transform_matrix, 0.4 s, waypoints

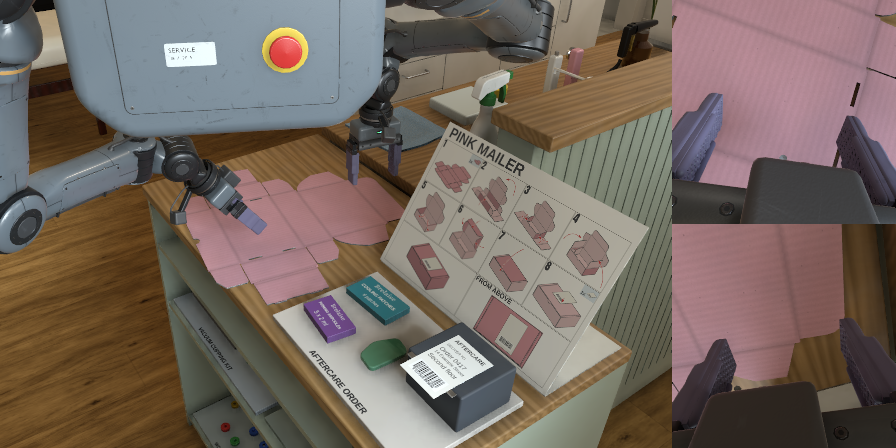R 451 -276 100, 0 0 -100, 27 -96 0, 86. L 384 -2 63, 25 -54 -80, -90 -43 1, 94. Base. Camera -750 -5 801, 82 -13 -56, -15 -99 1
right matrix: 0.963 0.269 -0.001 0.451 0.269 -0.963 0.000 -0.276 -0.001 0.000 -1.000 0.100; gripper: 0.086
left matrix: 0.345 -0.905 0.251 0.384 -0.722 -0.426 -0.545 -0.002 0.600 0.007 -0.800 0.063; gripper: 0.094
base: 0.000 0.000 0.000

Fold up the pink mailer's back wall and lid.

right matrix: 0.961 0.277 0.006 0.451 0.277 -0.961 0.002 -0.276 0.006 0.000 -1.000 0.100; gripper: 0.017
left matrix: 0.345 -0.900 0.265 0.375 -0.719 -0.435 -0.542 -0.006 0.603 -0.003 -0.797 0.020
